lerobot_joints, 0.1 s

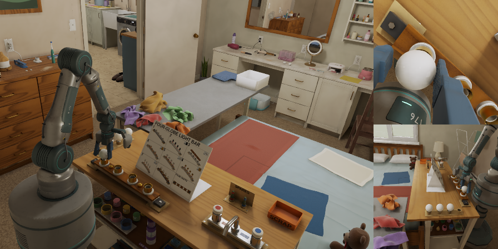R joints -14 21 137 0 22 168, 384 90 902, 1 0 -100, 45 -90 0, 65. Torso joints 186. Base. Camera -484 -1061 1863, 72 52 -46, 62 -78 7
{"j1.pos": -14.3, "j2.pos": 20.6, "j3.pos": 136.6, "j4.pos": 0.1, "j5.pos": 22.3, "j6.pos": 167.8, "grip.pos": 73, "t1.pos": 186.5, "forward.pos": 0.0, "left.pos": 0.0, "turn_left.pos": 0.0}

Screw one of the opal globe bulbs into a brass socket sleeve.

{"j1.pos": -14.5, "j2.pos": 20.6, "j3.pos": 136.6, "j4.pos": -0.5, "j5.pos": 22.2, "j6.pos": 168.5, "grip.pos": 73, "t1.pos": 186.5, "forward.pos": 0.0, "left.pos": 0.0, "turn_left.pos": 0.0}
